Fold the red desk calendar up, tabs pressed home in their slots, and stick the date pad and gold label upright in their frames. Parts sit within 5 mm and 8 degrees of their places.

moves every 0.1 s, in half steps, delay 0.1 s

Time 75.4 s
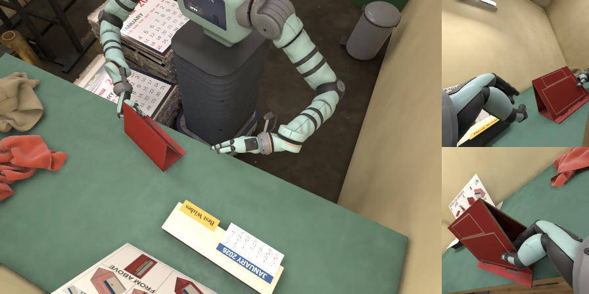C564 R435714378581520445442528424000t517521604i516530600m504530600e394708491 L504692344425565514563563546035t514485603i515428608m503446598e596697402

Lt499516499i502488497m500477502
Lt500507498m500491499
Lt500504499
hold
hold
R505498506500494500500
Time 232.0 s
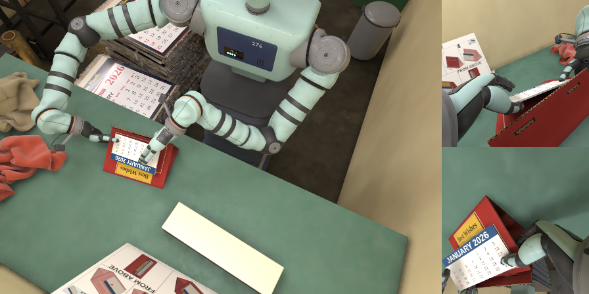C564 R421713357598508482498595532006t513516606i516535596m505534590e399664428 L450703346453588509541513590041t512467604i516413604m504414604e544707358

L513494498e510492482
R501498502m502491490 L516494496e512492481
Rt497523494i501497498 L518494497e512492481
L518494497e514492481
L518494497e514490481
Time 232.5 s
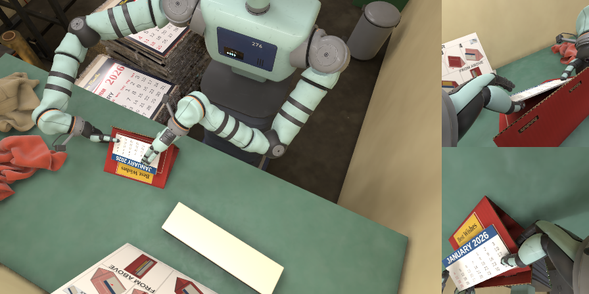C564 R421713357598508482498595532006t513516606i516535596m505534591e399665428 L452703346453588509541513590041t515467604i516413604m504414604e547705355

Rt497523495 L520494498e514490481
L520494496e515490479
L518494497500500500500e514490481
L513494498e512490483
L509494498e505492489
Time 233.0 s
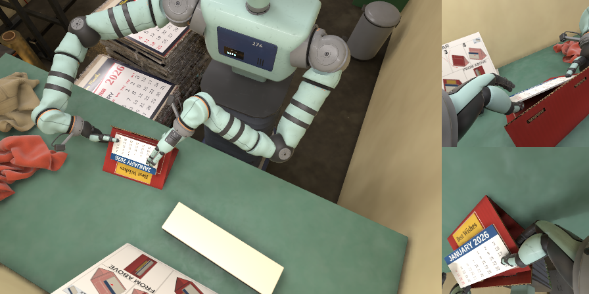C564 R420713357598508482498595532005t513517606i516535596m505534590e399664428 L456702345453588509540513591041t512466604i516413604m504414604e551703350

Le502496494
Ri501498499 L504498501
hold
Ri500499500
Rt497523494i500502501
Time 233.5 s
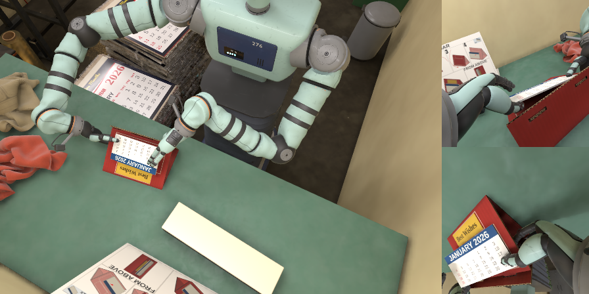C564 R420713357598508482498595532006t513517606i518536597m505534590e399664428 L457702345453588509540513591041t512466604i516413604m504414604e552703349

L506496500e504494493
Ri500499499 L513496500e511490485
Rt498523495i499494496m502491491 L515494498e514488481
L516494496e513488483
Ri499496497 L516494496e512494487
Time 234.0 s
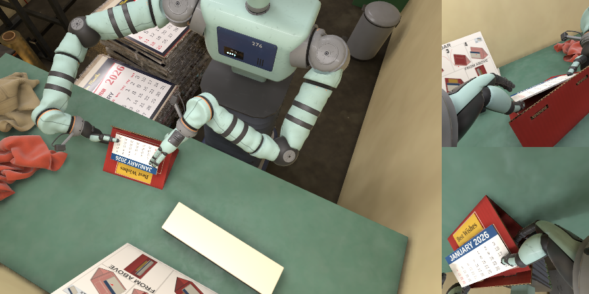C564 R421713357598508482498595532005t513517606i517536597m505534591e399664428 L458702345453588509540513591041t514467604i516413604m504414604e553701346

Rt497523494 L518494497e512498493
L518494497
Ri499497497 L518494497
L522496496
L523494494e513514504
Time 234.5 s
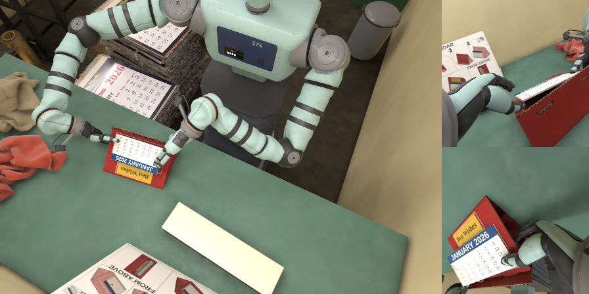C564 R421713357598509482498595532004t513518606i517535596m505533590e399664428 L462702344453588509540513591040t513466604i516413604m504414604e557701345

L518486489i501501500e508508502
L512480481i501501501m499500501
Rt500522495 L506476479i501502501
L504476480i501501501
L503484489i501500500
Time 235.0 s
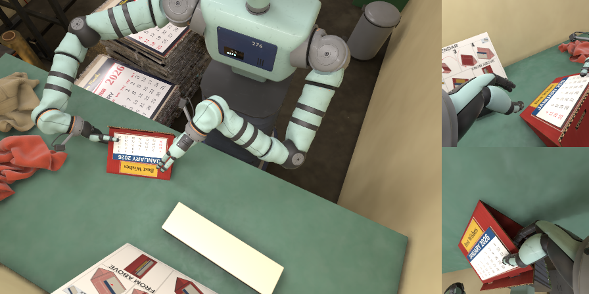C564 R420713358598508482498595532003t511518606i517535595m505533589e399664428 L465698339453588509541513591039t512465604i517414605m503414605e559701344

L503492497
Rm501492493
Rt500522494
L501498502498502499500t500502501i500499500m500503500
L488500505494512494500t500500501i500501499m500505500
L473500506489522488500m500505500
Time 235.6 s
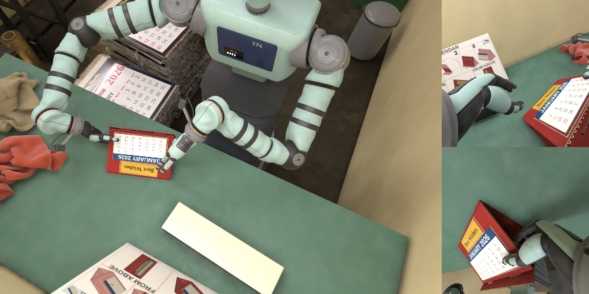C564 R420713358598508482498595532003t511518606i517535595m505533589e399664428 L465697338453588509541513590038t512466604i517416606m503415605e559700343

Rt501522494 L469502507487526488500t501497500i500503499m500505500
L469502507487526488500i500504500m500505500
Ri500498499 L468502509485528487500i500506500m500505500
L466502509485528487500t500499500i500506500m500505500
L465504510485526487500i500505500m500505500
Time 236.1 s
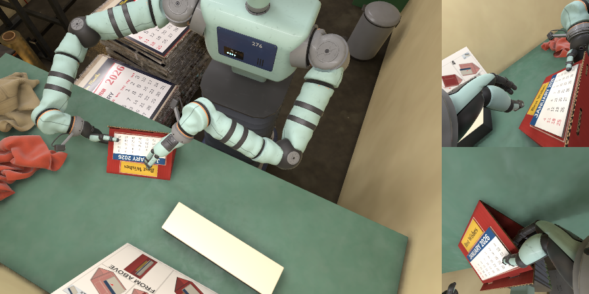C564 R420713357598508482498595532003t511518606i517535595m505533589e399664428 L456699340466594507563517576029t513464604i517422605m503423605e553693340

Rt501523494i500498498 L465504512487526488500i500506500m500505500e472456489
L466508515487526488500i500506500m500505500e472450487
Ri500498499m502492494 L469512514489522488500i500505500m500505500e471462498
Ri499499499 L471512514492518491500i500505500m500505500
L470512516492516493500i500505500m500505500
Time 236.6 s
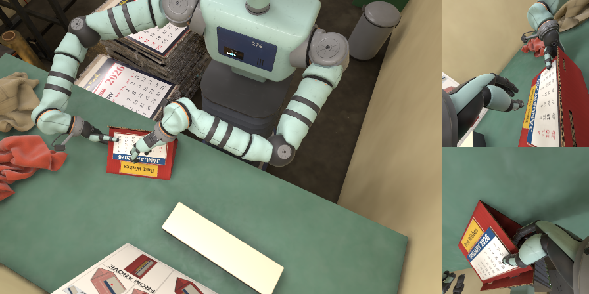C564 R420713357598508482498595532003t511518606i518535595m505533589e399664428 L446702343480598501581516556020t513463604i517431605m503431605e545682339

Ri500498499m501493494 L474514517492516493500i500505500m500505500
Rt501523494i500497498 L479512515494514494500i500505500m500505500
L489504507i500505500m500505500
Ri499498498 L497498503498502499500i500505500m500505500
Rt502523494 Li500505500m500505500
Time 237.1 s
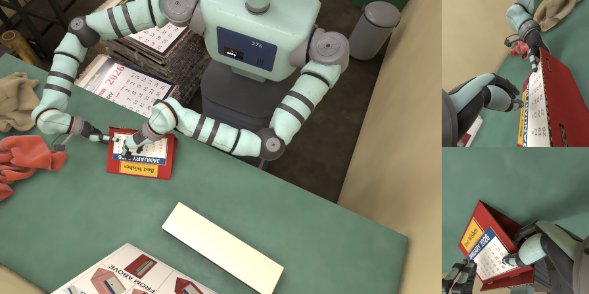C564 R420713358598508482498595532003t511518606i517535595m505533589e399664428 L439706346486599498588513545012t513463604i517438605m503438605e538680342

Li500505500m500505500
Ri499498498 Li500505500m500505500
Li500505500m500505500
Li500505500m500505500
Li500505500m500505500
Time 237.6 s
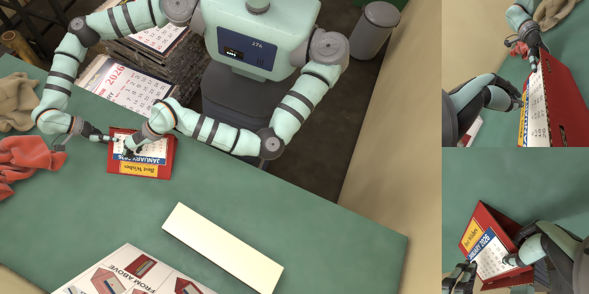C564 R420713357598508482498595532003t511518606i517535595m505533589e399664428 L439706346486599497588513545005t513463604i517446605m503446605e538679342

L505498504i500505500m500505500
Rt502524494 L505504506i500505500m500505500
L504508507500498500500i500505500m500505500
L503506509i500506500m500505500
L503506509t500499500i500504500m500501500
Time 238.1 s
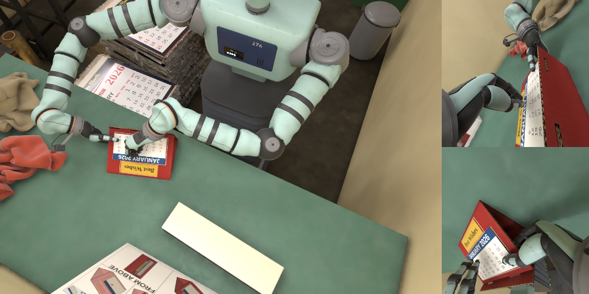C564 R420713358598508482498595532003t511519606i517535595m505533589e399664428 L440707347486599497588513545000t513463604i517453606m503454605e538680342

L504504507t501490497i500507497m500502499
L503504505t502482492i499511494m500505497
L503504503t502488495i500508496m500504498
L504504501t501497499i500502499m500501500
L502502501
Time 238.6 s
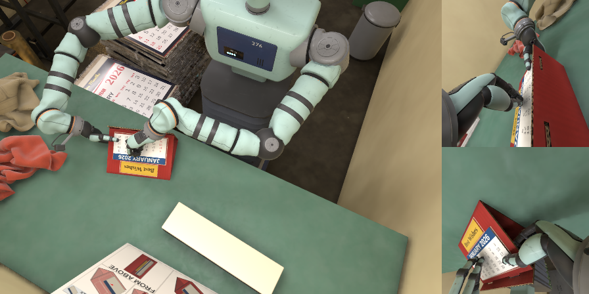C564 R420713358598508482498595532003t511519606i517535595m505533589e399664428 L440710348487599497588513545000t512461604i517456605m503457605e538682343

L502504501t502492497i499507498m501502499
Lt503484493i499513495m501506497
Ri500499499 Lt504479489i498517492m501508496
hold
hold
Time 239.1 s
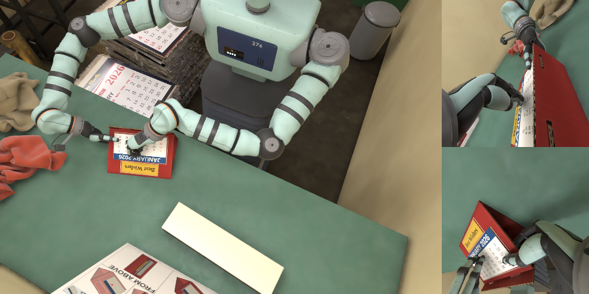C564 R420713358598508482498595532003t511519606i517535595m505533590e399664428 L440710348486599497588514546000t512458603i519456605m504457605e538682343

Ri500498499 L503502503i497514493
L503498503m500507496
L503488503500500500500
R502496501 L506480500
L511480493t504484492i499512494m500506497
L522482490t502493496i500506497m500503498
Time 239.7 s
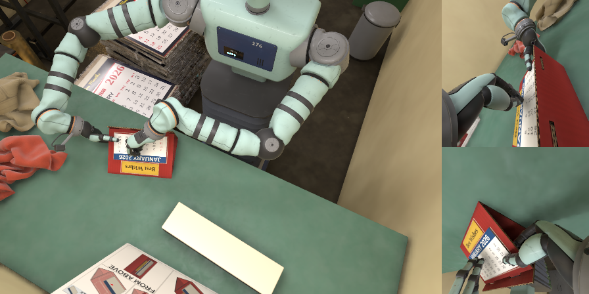C564 R420713357598508482498595532003t511519606i516535595m505533590e399664428 L440708348486599497588514546000t511457602i517458605m504456605e538682343

L539486489t501501499i501500500m499500500
L550494492t501503500i502499501m499499501
L553500497
L543504503
L525508506
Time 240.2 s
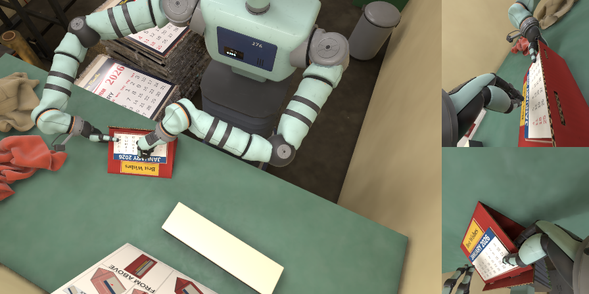C564 R420713357598508482498595532003t511519606i516535595m505533590e399664428 L450707345486599497588514546000t511460602i519456606m502455606e547683338

Rt503524493 L512508508
L505506506m501501500
L503504503
L503504503m501501499
Ri501499499 L503504503
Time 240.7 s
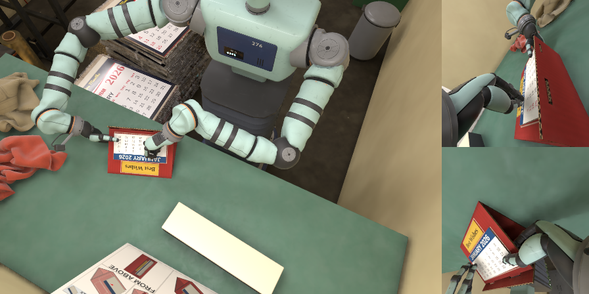C564 R420713358598508482498595532002t511519606i516535595m505533590e399664428 L453709346486599497588514546000t511461602i519456606m503456606e550686338

L502504501
Ri501500500 L502502501
Ri500502501
L504502501
Ri500501501m501492495
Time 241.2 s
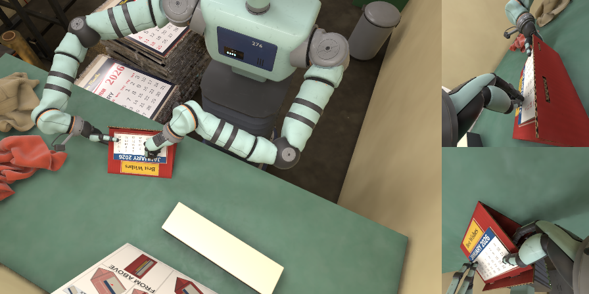C564 R420713358598508482498595532003t512519606i518536595m505533590e399664428 L453710346486599497588514546000t511461602i519456606m503455605e550686338

Rt506525493i498494496m501493496
hold
Rt504524493i499497497m501493494
Ri499498498m501493494 Lt500499500i499502499
hold
hold
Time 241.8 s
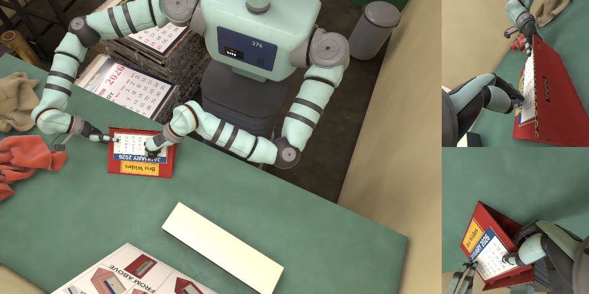C564 R420713358598508482498595531002t513520606i518536595m505533590e399664428 L453710346486599497588514546000t511460602i519456606m503455605e550686338

L502502501
L502504501
Ri499498498 L503506503
Rm501493495 L503508503
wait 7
L502500501
L502492501i500501500
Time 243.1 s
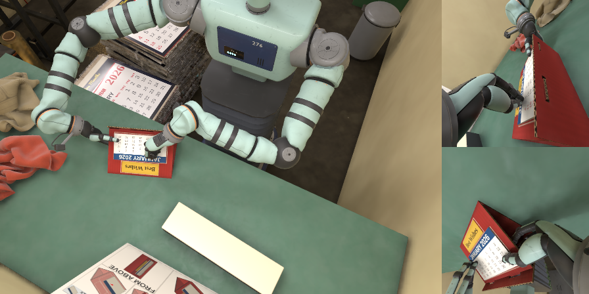C564 R420713358598508482498595531002t513520606i519536595m505533591e399664428 L453711347485599497588514546000t511460603i519456606m503455605e550687338

Rt502524493 L496486499
L489480497
L475482499
Ri498497498 L465488504
L464494510
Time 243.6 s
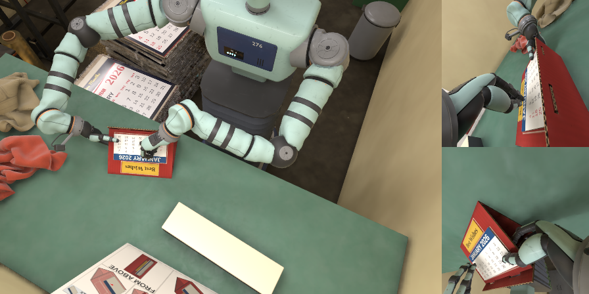C564 R420713357598508482498595532002t513520606i519536595m505533591e399664428 L449708346486599497588513546000t511460603i519455606m503455605e547684339

L467500513
L482504511
L496506507
L503506505
L503506503
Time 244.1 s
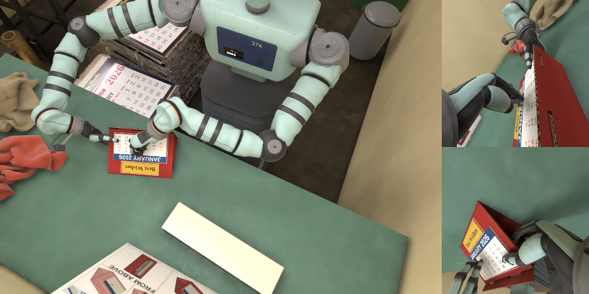C564 R420713358598508482498595532002t513520606i519536595m505533591e399664428 L442709348486599497588513546000t511460603i519455606m503455605e540683342

Rt502523493 L503506503i499502499
L503506503
L504506501
L504508501
Lt500500499
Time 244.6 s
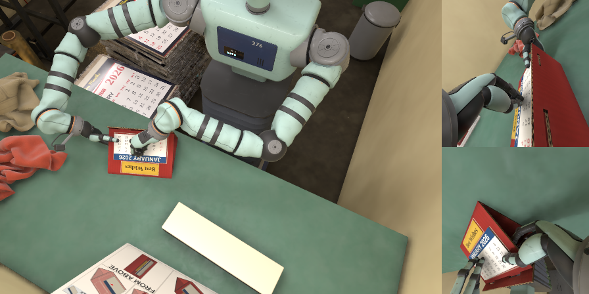C564 R420713358598508482498595532002t513520606i519536595m505533591e399664428 L442710348486599497588514546000t511460603i518455606m503455605e540684342

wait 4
Lt500499500
hold
hold
Rt501512498i499498499m501496497
Rt500499500i500499500m500499500 L504504501
Ri500501500m500501500 L504502501
Rt500499499i501502500m500502500 L503500503m500502499
Rt500499500i501503501m500503501
R502494501t500498499i502504501m499504502 L503498503
R502492499t500495499i503515507m498514509
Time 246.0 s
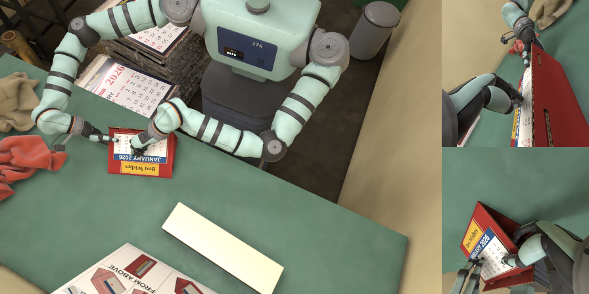C564 R420713357598509482497595532007t513517605i519538595m505535591e399664428 L442710348486599497588514546000t511461602i518455606m503456605e540684342

R503492497502498499500t500498499i501517508m498518511
R503494497505496497500t500501499i498515506m499517509
R502494494508494494500t500503500i498509504m501512506
R502494494509492492500i497505502m501508503
R502494492511490493500i498503501
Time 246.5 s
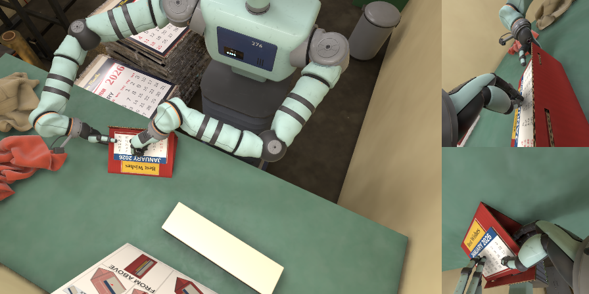C564 R420712356599507485499594535028t513516604i520558604m503556603e400664424 L442710348486599497588514546000t511461602i518456606m503456605e540684342

R502494492511490491500t500501500
R504496493511490491500m500501500
R504498495511490493500 L502498501
R503496497508492494500 Lt500499500e499494496
R504496499505496497500
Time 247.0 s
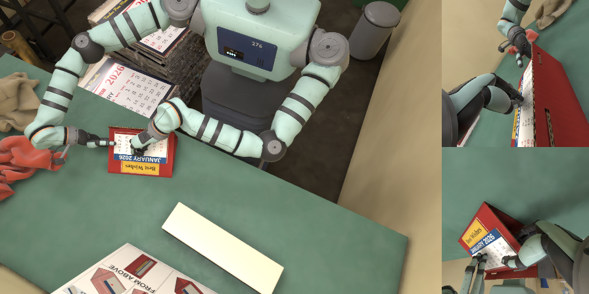C564 R420711354600500495503589545031t513517605i518560605m503560605e405665411 L442710348486599497588514546000t511461602i518456606m503456605e540684342

R506496502
hold
hold
hold
hold
Lm500501500
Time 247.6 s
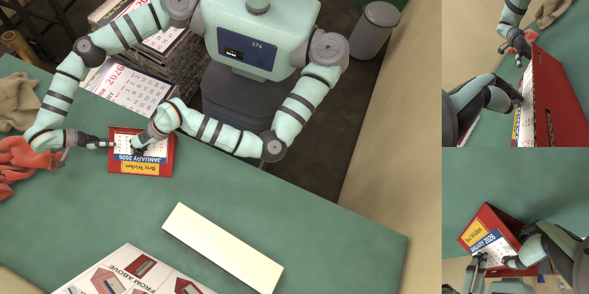C564 R420711354600498496503588547031t513517604i518560605m503560605e406665409 L442710348486599497588514546000t511461602i518456605m503456605e540683342

R505496504
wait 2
R505498504t500503500i500498500m500498500
Rt500505500i500495500m500496500
Rt500505500
Rt500505500i500495500m500496500
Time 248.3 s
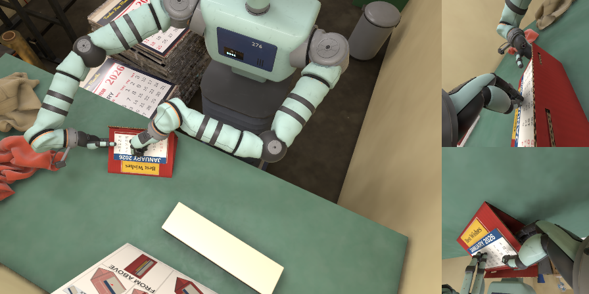C564 R420711354600498496503588547026t513520604i518558605m503559605e406666409 L442710348486599497588514546000t511461602i518456605m503456606e540683342

Rt500504500i500495500m500496500
Rt500504500i500495500m500496500
Rt500504500i500495500m500496500
Rt500504500i500495500m500496500
Rt500504500i500495500m500496500
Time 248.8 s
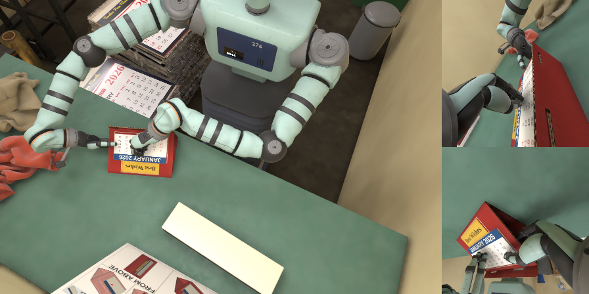C564 R420711354600498496503588547013t513526605i518551605m503553605e406666409 L442710348486599497588514546000t511461602i518456605m503456606e540683342

Rt500505500i500494500m500496500
Rt500505500i500499500m500496501
Rt500505500m500496500
Rt499500500i499501499m500495500
Rt500503499i499494499m500499499
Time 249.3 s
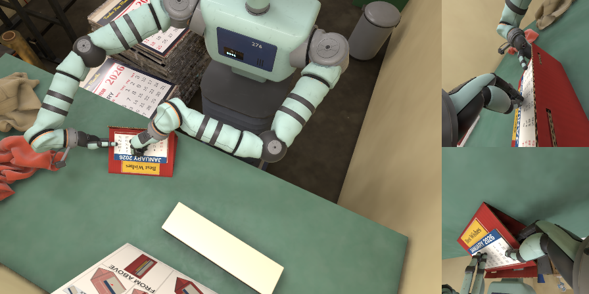C564 R420711354600498496503588547004t513531605i518548606m503547606e406666409 L442710348486599497588514546000t511461602i518456605m503456606e540683342

Rt501510496i499490497m500497498
Rt502517493i499487495m501495497
Rt502521491i499485493m501493496
L504494501
Rm500494497 L502478499
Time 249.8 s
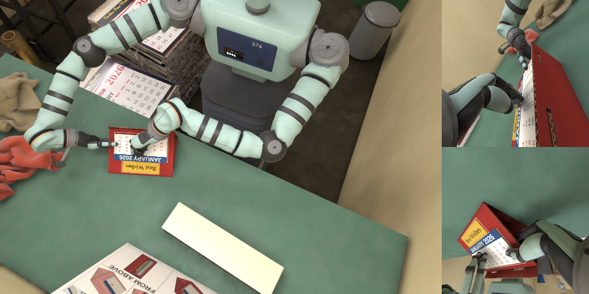C564 R420711354600498496503588547001t513533604i519546606m504546605e406666409 L442710348486599497588514546000t511461602i518456606m503456606e540683342

L504458495499500502500
L504438495496498505500
L505426497491494508500
L509416505488490513500
R504496501 L518418516484486518500
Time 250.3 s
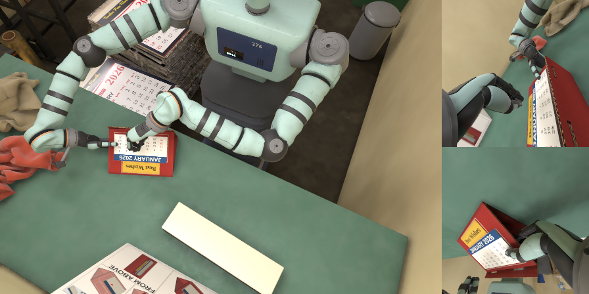C564 R420711354600498496503588547000t514532604i520546606m504545605e406666409 L442696347482598492586520547000t511461602i518456606m503456606e540678340

R499496498500508500500 L536436534481482521500
R494496492500516500500 L554458550478480523500
R493496489500518500500 L566474560478480525500
R493496489500520500500 L569484563478482525500
R491496489500520500500 L567494560478482525500e501554530
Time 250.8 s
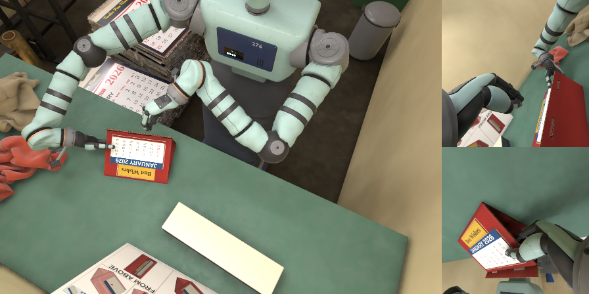C564 R418711351599498486508588547000t514532604i520545606m504545605e406667410 L454682358464588470570547554000t511461602i518456606m503456606e541681340

R490498491500520500500 L562502556478480523500e499558537
R491496489499520502500 L558512551481482521500
R491496489499520502500 L553518545482484519500
R493496489498520499500 L543518536485486516500
R493496489498520499500 L533516529488488511500
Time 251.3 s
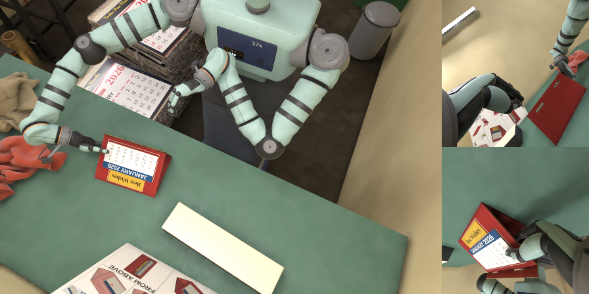C564 R414712347595499467517588544000t514532604i520545606m504545605e405668414 L469684371453572449549569553000t511461602i518456606m503456606e542697350

R491498489500520500500 L518508518494494506500
R491496489500518500500 L506502506498498501500
R496496493500512500500 L504500501
hold
hold
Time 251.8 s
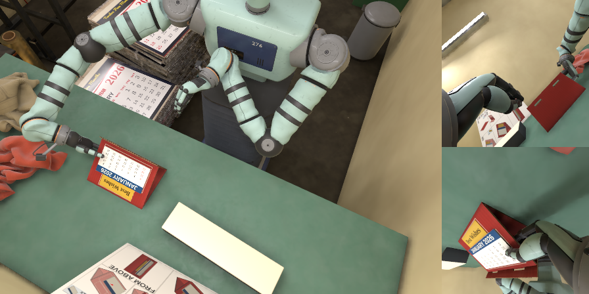C564 R411712344589498454523588542000t514532604i520545606m504545605e403669417 L472686373453568444544573552000t511461602i518456606m503456606e543702354

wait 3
L501498502t500500499
hold
L502498501
Lt500499500
hold
R505496504498500501500
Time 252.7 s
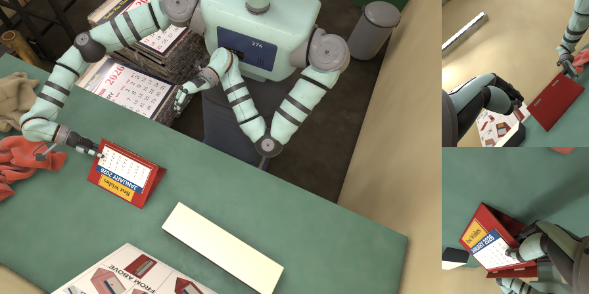C564 R411712344589498454523588542000t514532605i520545606m504545605e403669417 L472686373453568444544573552000t511461602i518456605m503456606e543702354

R508490509488500507500
R508484515478500510500
R509482519475500513500
R511482520473500513500
R511482518473500513500
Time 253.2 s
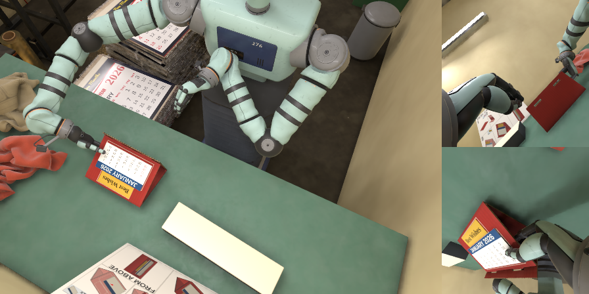C564 R413709347589498454516595527000t514532605i520545606m504545605e400668426 L472686373453568444544573552000t511461602i518456605m503456606e543702354

R509484517473500513500
R511486518473500513500
R511486518474500511500m500496498
R511486520474498511500
R513488521475498513500
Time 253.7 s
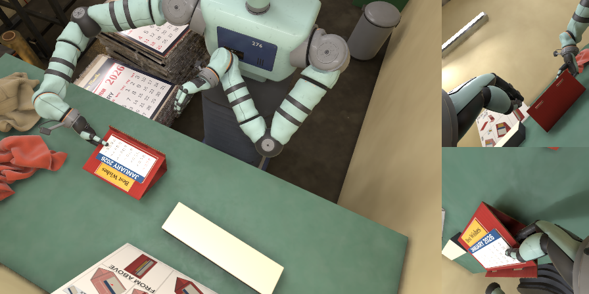C564 R415706351589497455505600502000t514532605i520545605m503545605e397666440 L472686373453568444544573552000t511461602i518456605m503456606e543702354

R513492521475500513500
R513492521473500513500e499488537
R510494522473500513500
R510496522474500511500
R513498521474500511500
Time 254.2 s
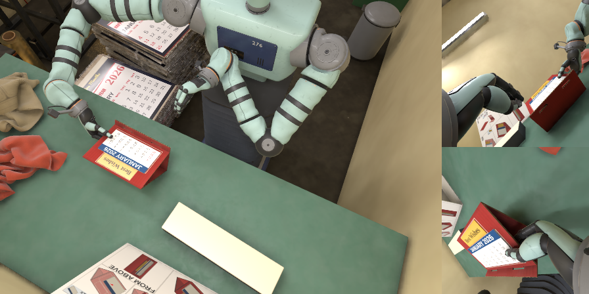C564 R418704357590497456492597477001t514532605i520545605m503545605e397663452 L472686373453568444544573552000t511461602i518456605m503456606e543702354

R511498520475500513500
R510500522475500513500
R511502520473500513500
R511504520473498513500
R511506520474498511500
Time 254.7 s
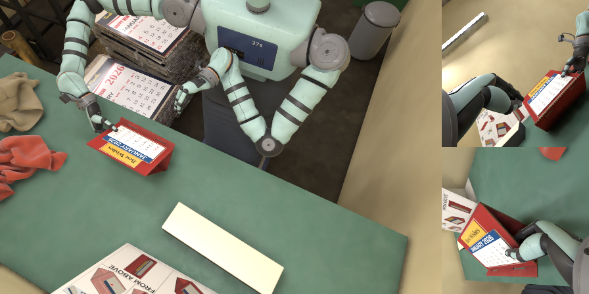C564 R420704362590497457481587454001t514532605i520545605m503545605e398662461 L472686373453568444544573552000t511461602i518456605m503456606e543702354

R511506520476500511500
R509508519475500513500
R509510517473500513500
R512508516474500511500t503522490
R512506516474498511500
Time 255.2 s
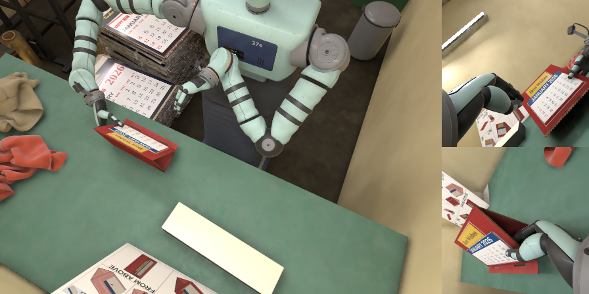C564 R423707367590497458471570435001t513532605i520544605m503546605e400666470 L472686373453568444544573552000t511461602i518456605m503456606e543702354

R512508516473498513500e522558530 Li500502499
R510508516473500513500e528568531
R508508515474500511500e533568529 Le497494495
R508510515474500511500e537570524
R511512514474500511500e547580518
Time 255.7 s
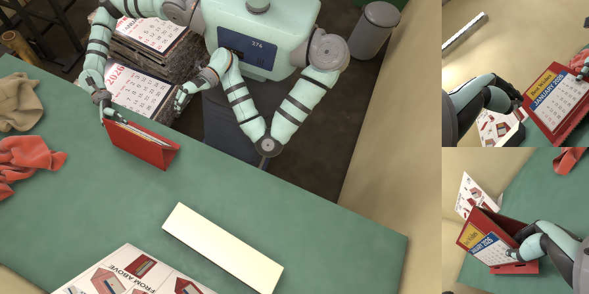C564 R424710371591498459465548420001t513532604i520545605m503547605e406681478 L472686373453568444544573552000t511461602i518456605m503456606e543702354

R511510512474498511500e565604511
R509510511476498511500e588622499
R506508508486502506500e565586492 Lt501498500
R503502503e525532495
Re503506497
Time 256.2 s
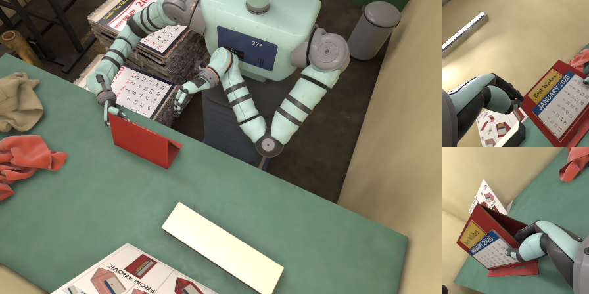C564 R426713374591497458461529413001t514533604i520545605m503546605e423705481 L472686373453568444544573552000t511461602i519456605m503456606e543701353

R502498501500498500500
hold
Lt500499500
Lt500501500i500501500
Lt509495498i501491502m500498501
Lt528486492i504463501m499475506
Lt537475481i507440489m497442499
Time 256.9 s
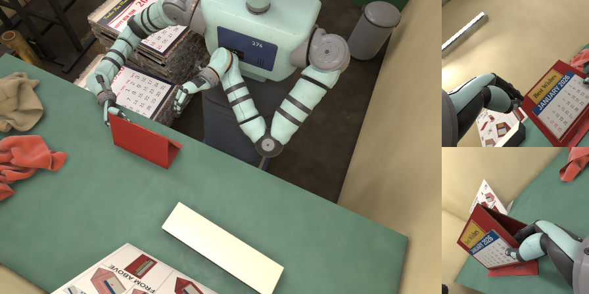C564 R426713374591497459462529412001t514533604i520545605m503546605e424706480 L472686373453568444544573552000t512460603i519454606m503455606e543702353

Ri496485493m501494497 Lt530467471i502440478m501431486
Lt509465465i500459475m502447479
Lt499475475
Ri492484492m500495498 Lt497488486i499496496
Lt500498498i497508508m500502501
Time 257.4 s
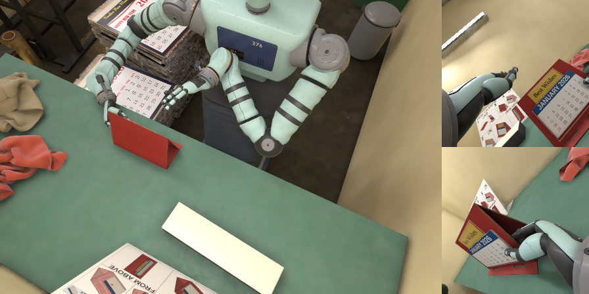C564 R426713374591497459462529412000t515532605i524544605m504546605e424706480 L472686373453568444544573552026t550418566i523382584m503378593e543702353

Lt500511507i492533522m500532514
Ri498486494 Lt493524512i492559522m500572502
Lt481534508i495564512m502577471
Lt473536498i499546500m502549458
Ri492484492 Lt479526496m502516469
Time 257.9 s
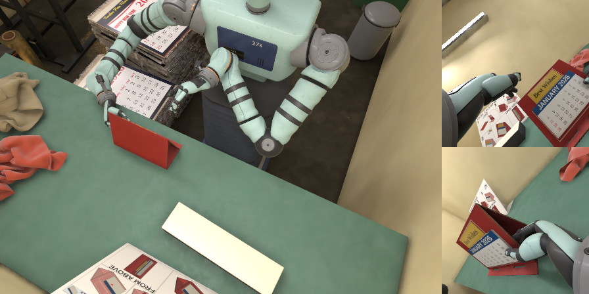C564 R426713374591497459462529412000t515532605i524544605m504546605e424706480 L472686373453568444544573552000t535441574i514446608m504457583e543702353

Lt489514496i500504499
Lt494505497i500499500m500501496
Ri496485493 L501498498t497502498i500501500
L493504488503500497500
R504500501i498486493 L483510474507498496500t499501499
